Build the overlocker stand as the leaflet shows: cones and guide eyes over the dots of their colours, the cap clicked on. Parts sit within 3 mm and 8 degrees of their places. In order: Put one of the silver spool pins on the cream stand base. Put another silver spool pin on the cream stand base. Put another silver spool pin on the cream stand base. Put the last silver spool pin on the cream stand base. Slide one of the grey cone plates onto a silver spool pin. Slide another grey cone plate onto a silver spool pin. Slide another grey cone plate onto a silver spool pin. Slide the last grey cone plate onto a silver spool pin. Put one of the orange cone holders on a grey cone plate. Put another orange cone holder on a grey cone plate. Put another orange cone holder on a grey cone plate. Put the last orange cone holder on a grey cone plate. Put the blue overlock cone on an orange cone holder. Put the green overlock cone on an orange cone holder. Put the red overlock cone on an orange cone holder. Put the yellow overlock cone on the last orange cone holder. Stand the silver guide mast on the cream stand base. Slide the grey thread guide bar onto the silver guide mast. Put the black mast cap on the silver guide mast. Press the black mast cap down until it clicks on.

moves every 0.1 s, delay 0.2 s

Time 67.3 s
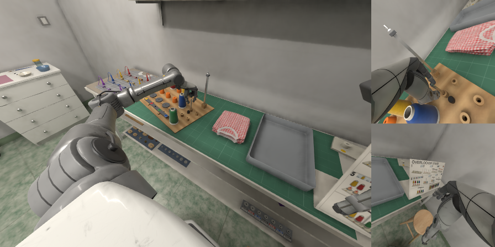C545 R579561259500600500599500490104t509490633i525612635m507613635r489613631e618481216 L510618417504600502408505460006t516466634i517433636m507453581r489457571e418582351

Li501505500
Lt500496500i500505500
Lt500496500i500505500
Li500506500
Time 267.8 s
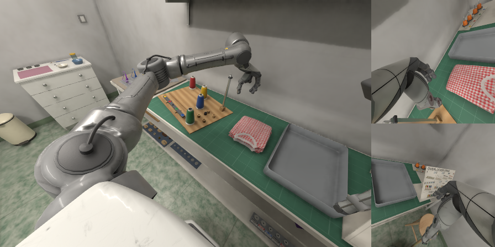C545 R579560259500600500599500490104t509490633i525612635m507613635r489613631e617480215 L579585391501600499402501479055t513485634i526413636m507414635r489457571e470552365

L498497499
L495492498
L488490497
L476494496500499500500e478495501
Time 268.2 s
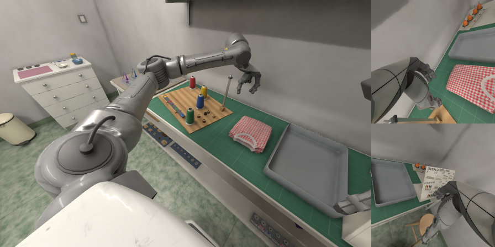C545 R579560259500600500599500490104t509490633i525612635m507613635r489613631e617480215 L578584391501600499402501479055t513485634i526413636m507414635r489457571e469552365

L465501497
L456506500500498500500
L451510504500498500500
L450512509500498501500
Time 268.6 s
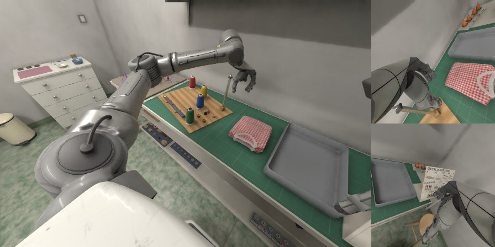C545 R579559259500600500599500490104t509490633i525612635m507613635r489613631e617480215 L568583390501600500402501478055t513485634i526413636m507414635r489457571e455550366

L452512515500498501500
L455512521
L459512527499498500500
L464513533499498500500e482499495
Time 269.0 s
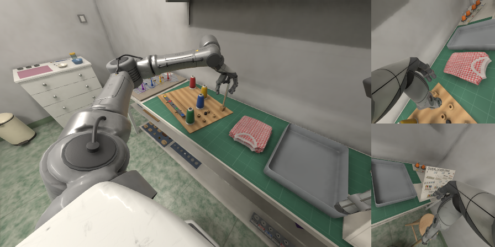C545 R579559259500600500599500490104t509490633i525612635m507613635r489613631e618480215 L547588395501600500403501475055t513485634i526413636m507414635r489457571e438551363

L468513538500498501500
L474514541501498501500
L479517541501498501500
L485518540501498500500
